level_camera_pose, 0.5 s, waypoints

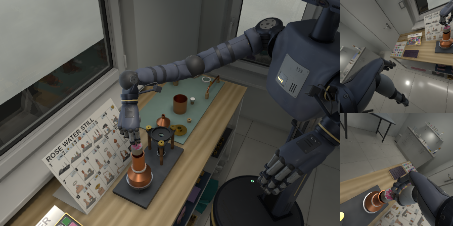R -115 779 726, 2 100 -3, 3 -3 -100, 3, tips 14 38 124, 24 57 126, 6 55 125, -10 43 56, -22 42 51. L 280 557 410, 0 100 0, 94 0 33, 96, tips 15 12 123, 21 -106 124, 4 -106 125, -13 -107 122, -28 -104 102. Base. Camera 1077, 1 66 75, 100 -2 0
R471695431502600497503497400003t500500500i500500500m500500500r500500500l500500500 L570639352500600500594500533096t500500500i500500500m500500500r500500500l500500500 B500500500

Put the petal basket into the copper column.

R471697432503600495503495400000t502514495i498490496m500496498r500499500l501499501 L570639353
